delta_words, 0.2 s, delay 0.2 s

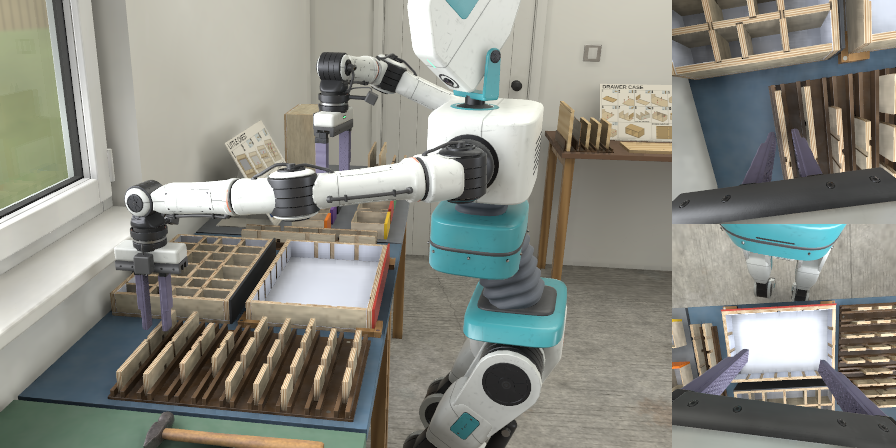R -4 394 1480, 0 100 0, -35 0 -94, 128. L -357 612 1209, 0 100 0, 99 0 -15, 30. Base. Camera 666, 0 32 95, 100 0 0

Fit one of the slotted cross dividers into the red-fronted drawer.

R right 0 L down 19 B500500500
